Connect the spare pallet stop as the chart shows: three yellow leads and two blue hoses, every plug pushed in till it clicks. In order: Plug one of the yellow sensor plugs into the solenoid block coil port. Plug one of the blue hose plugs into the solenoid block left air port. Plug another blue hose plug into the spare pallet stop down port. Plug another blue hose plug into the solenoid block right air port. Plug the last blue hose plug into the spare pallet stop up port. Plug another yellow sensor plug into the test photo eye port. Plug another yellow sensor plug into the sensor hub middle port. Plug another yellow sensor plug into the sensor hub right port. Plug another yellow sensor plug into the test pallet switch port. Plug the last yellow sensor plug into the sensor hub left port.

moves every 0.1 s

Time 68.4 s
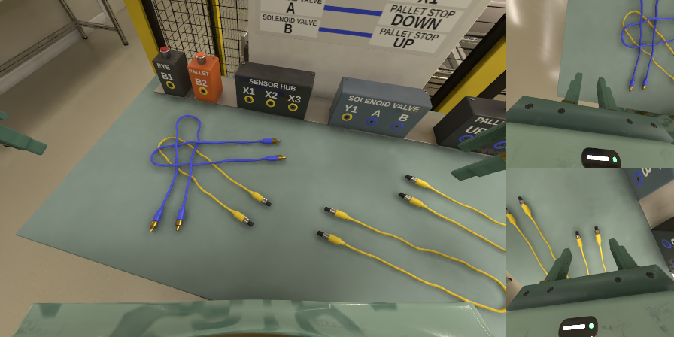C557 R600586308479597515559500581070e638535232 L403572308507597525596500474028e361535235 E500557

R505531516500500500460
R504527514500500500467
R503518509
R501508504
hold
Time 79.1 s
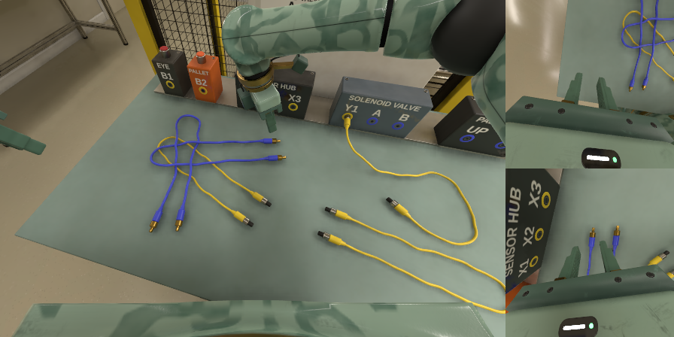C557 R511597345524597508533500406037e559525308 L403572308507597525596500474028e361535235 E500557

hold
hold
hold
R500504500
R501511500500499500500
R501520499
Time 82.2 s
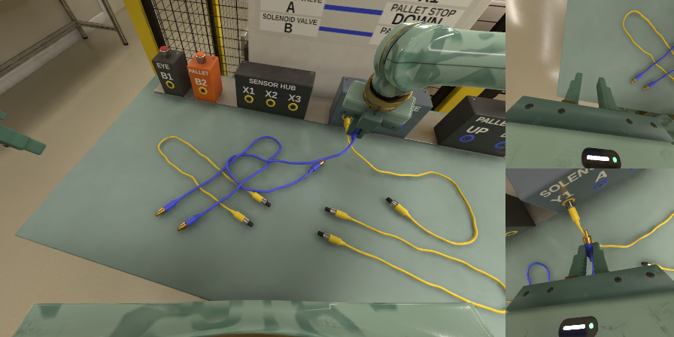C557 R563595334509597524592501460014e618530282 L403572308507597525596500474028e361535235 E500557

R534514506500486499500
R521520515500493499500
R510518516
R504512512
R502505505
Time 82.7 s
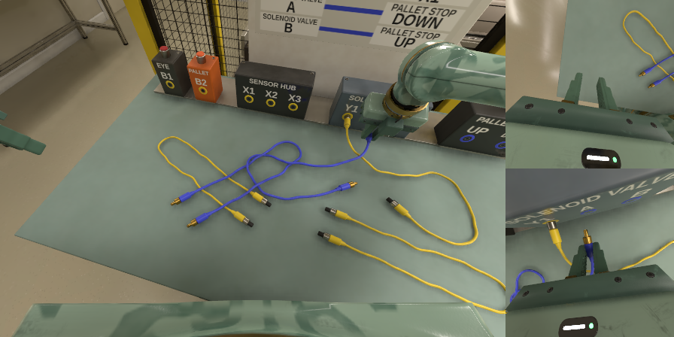C557 R574603339507597525596499473014e623536278 L403572308507597525596500474028e361535235 E500557

R501501501
hold
hold
R502500501
R504500503
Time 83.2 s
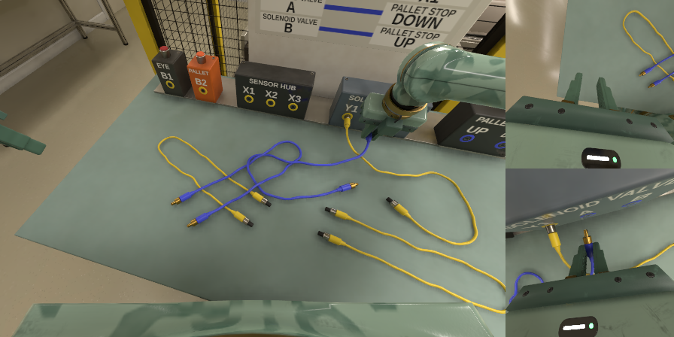C557 R575604340507597525596500473014e623537278 L403572308507597525596500474028e361535235 E500557

R506500504
R506500504
R505500505
R504500505
R503500505
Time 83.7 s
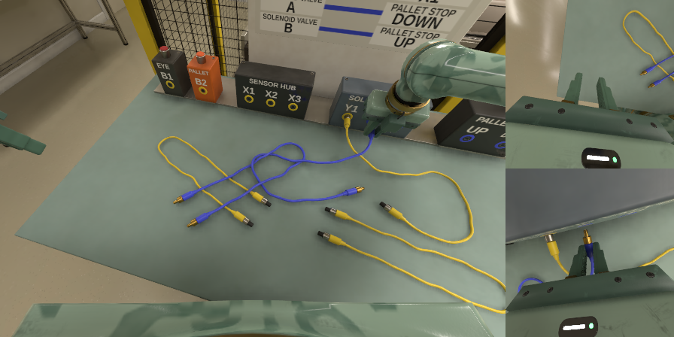C557 R578604343507597525596500473014e623537278 L403572308507597525596500474028e361535235 E500557

R502499505
R502499505
R502499506
R502499507
R502499509
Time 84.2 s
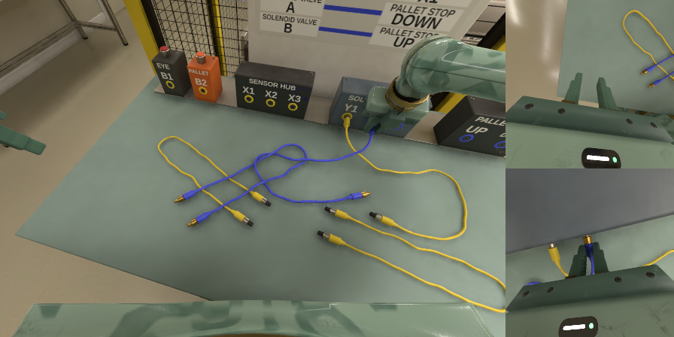C557 R579604346507597524596499473014e622537279 L403572308507597525596500474028e361535235 E500557

R502500509501499500500
R502500509
R502500509
hold
hold
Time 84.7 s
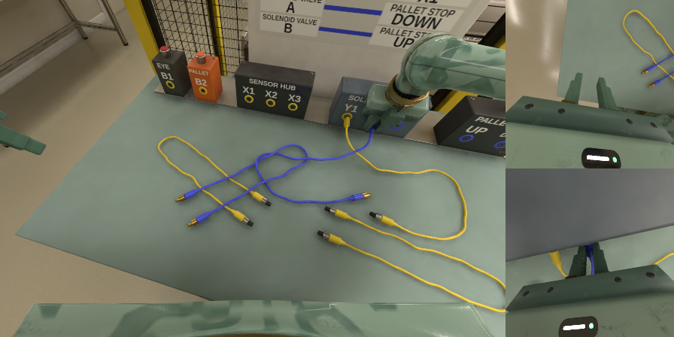C557 R579604348507597524596499473014e621537280 L403572308507597525596500474028e361535235 E500557

hold
hold
R500500502
R499500500502500500515
hold
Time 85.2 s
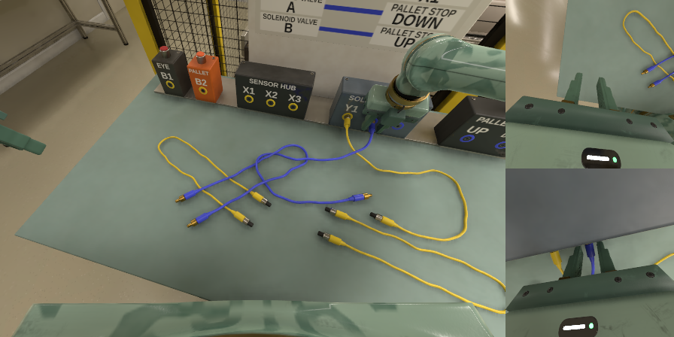C557 R579604347507597525596500473029e621537279 L403572308507597525596500474028e361535235 E500557

hold
R500499499
R500498499
R500493498
R498486496500500500509
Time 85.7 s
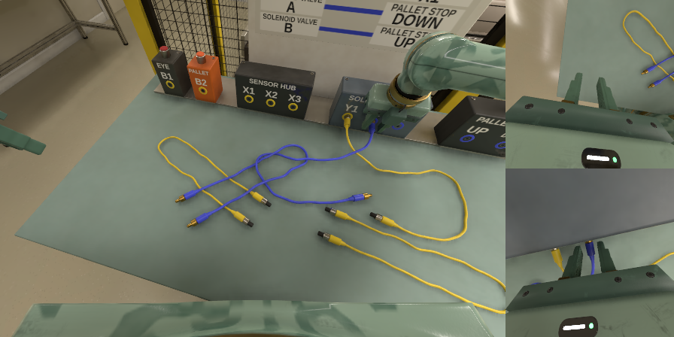C557 R579602347507596525596500473030e622537279 L403572308507597525596500474028e361535235 E500557

R492477489499503500500
R484472480499507500500
R472477469500512500500
R462486461500517500500
R457495457499519500500
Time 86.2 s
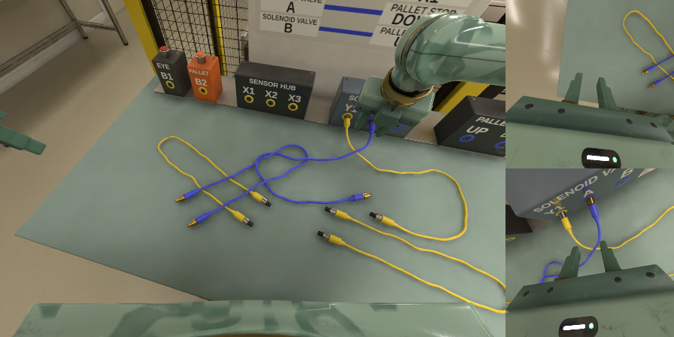C557 R565591332512596524589501454038e620530280 L403572308507597525596500474028e361535235 E500557

R456501457499520500500
R461506461499518500500
R466508465499516500500
R475506475499512500500
R485504485499507500500
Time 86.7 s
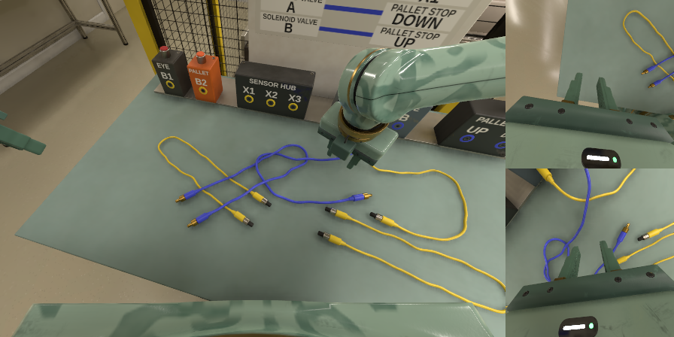C557 R547594315518596519572500431038e607523291 L403572308507597525596500474028e361535235 E500557

R493502493
hold
hold
hold
B500501496
B501505482
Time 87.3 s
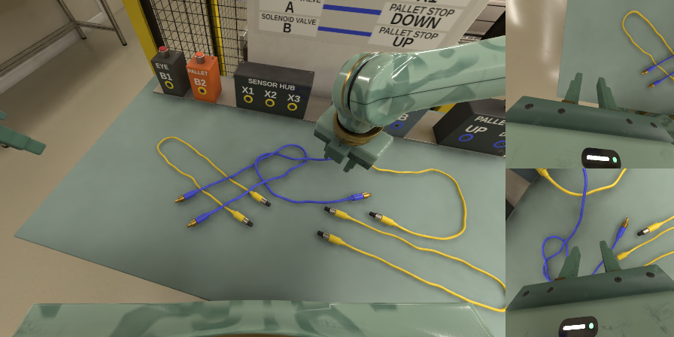C557 R546594314518597519572500430038e605522293 L403572308507597525596500474028e361535234 E500557

B503509464
B504513450
B505515443
B505516441
B504514447
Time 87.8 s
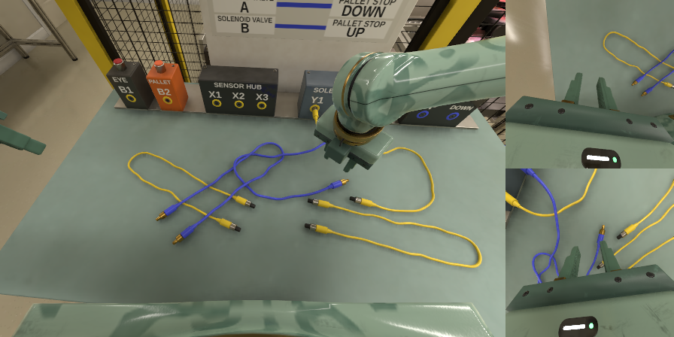C557 R546595314518597519572500430038e605522295 L403572308507597525596500474028e362535232 E500557

B503510460
B502506478
hold
R500499499
hold
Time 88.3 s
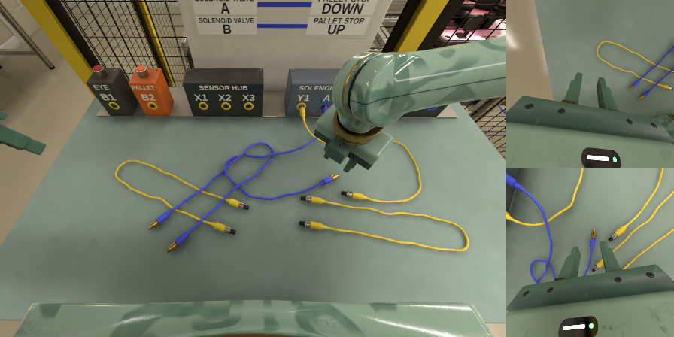C557 R546594314518597519572500430038e605522293 L403572308507597525596500474028e361535235 E500557

hold
R500501500
R500505499
R500511499
R501522499
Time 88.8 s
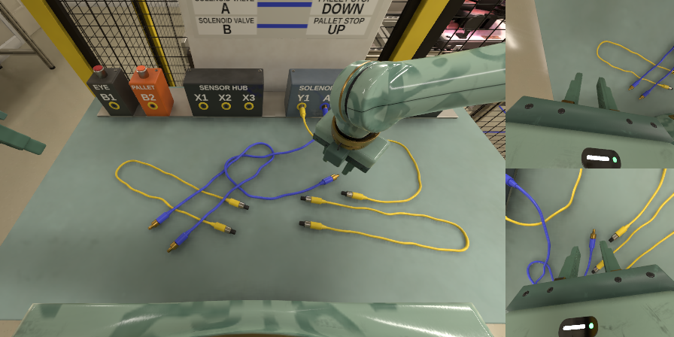C557 R546598314518597519572500430038e605524293 L403572308507597525596500474028e361535235 E500557

R501532498
R500532499
R500529499
R500521499
R501514499
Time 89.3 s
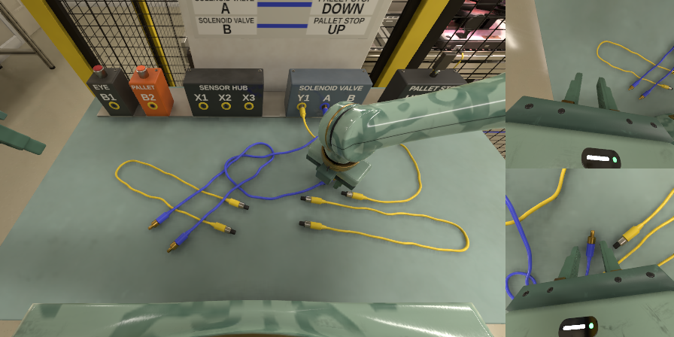C557 R546613313518597519572500430038e604534295 L403572308507597525596500474028e361535235 E500557

R501507500
R500502500500500500463
hold
hold
hold
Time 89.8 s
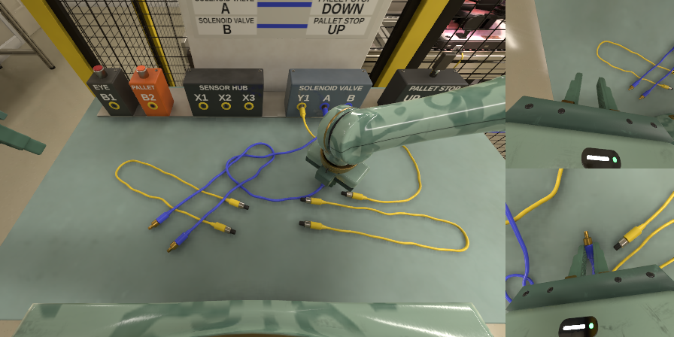C557 R546614313518597518572500430014e604535295 L403572308507597525596500474028e361535235 E500557

R500499500
R500493500
R500485500
R501472499
R505462501500498500500
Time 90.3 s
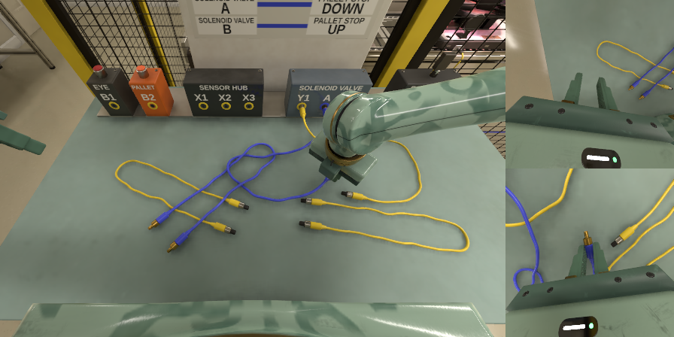C557 R547605313518597519572500431014e605531294 L403572308507597525596500474028e361535235 E500557

R518460507500494500500
R534467513500491500500
R547481518500487500500
R553493521500485500500
R555499522500485500500
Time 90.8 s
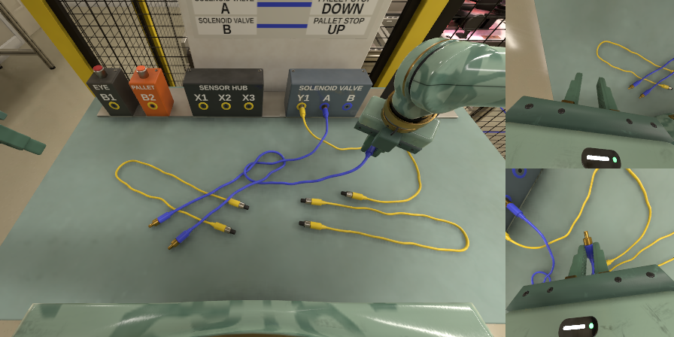C557 R568594322513597522585501448014e622528278 L403572308507597525596500474028e361535235 E500557

R555500522501485499500
R555500522501484499500
R555499522501484500500
R555499522501485500500
R555499522501485499500
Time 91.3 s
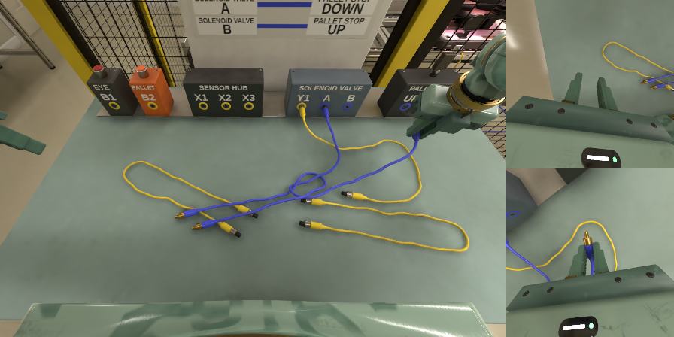C557 R599594334506597525596501474014e633534260 L403572308507597525596500474028e361535235 E500557

R555499522501484499500
R553500522501484499500
R547503522501487499500
R538507523501489499500
R523513524501493499500
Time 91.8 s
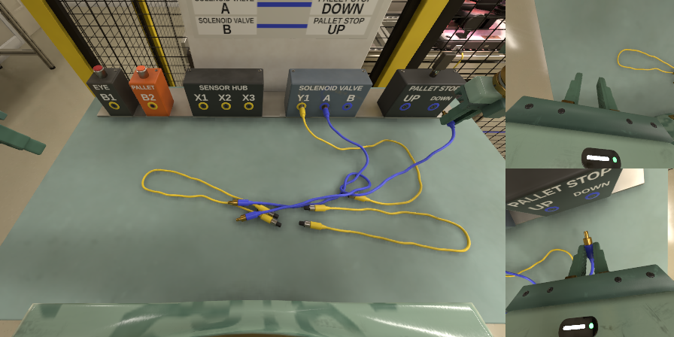C557 R624597346500597525600501498014e633536260 L403572308507597525596500474028e361535235 E500557

R511518524501496499500
R503517519
R499513513
R498506506
hold
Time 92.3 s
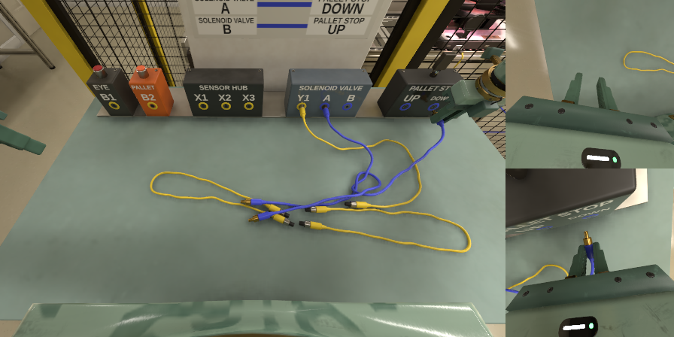C557 R626604353500597526600500500014e629539268 L403572308507597525596500474028e361535235 E500557

hold
hold
hold
R502500502
R505501504e497497506
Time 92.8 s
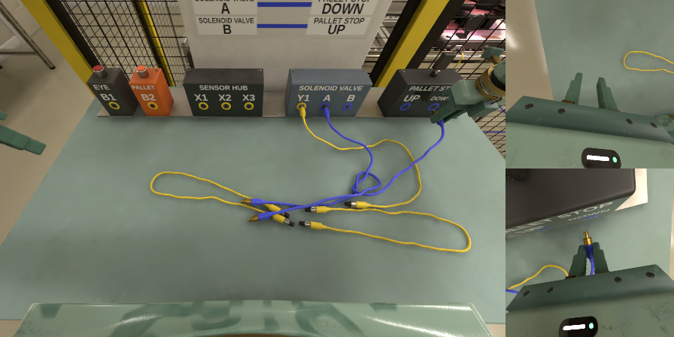C557 R626604354500597526600500500014e629539268 L403572308507597525596500474028e361535235 E500557

R506501505
R506500505
R505500505
R503500505
R501500505
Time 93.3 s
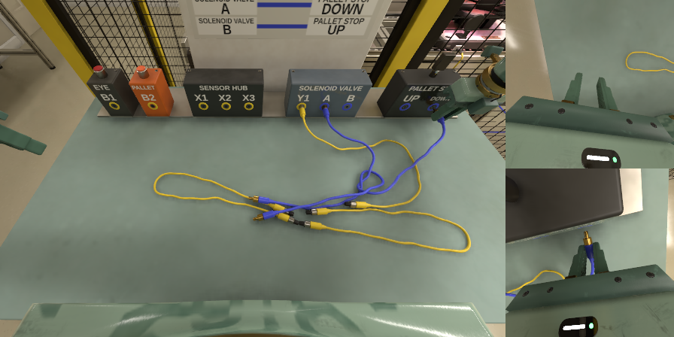C557 R628605357500597526600500500014e627539271 L403572308507597525596500474028e361535235 E500557

R501499505
R501499505
R500500506
R500500507
R499499508
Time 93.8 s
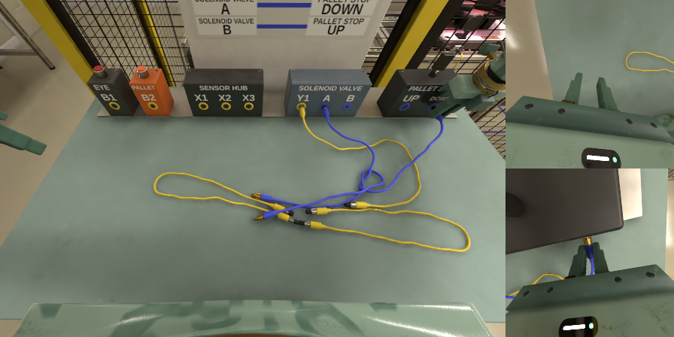C557 R629605360500597525600500500014e625539275 L403572308507597525596500474028e361535235 E500557

R499499509
R500499509
hold
hold
hold
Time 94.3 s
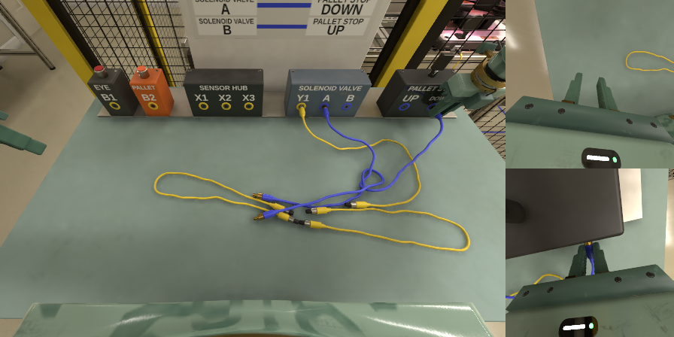C557 R629605361500597524600500500014e623540277 L403572308507597525596500474028e361535236 E500557

hold
hold
hold
hold
hold
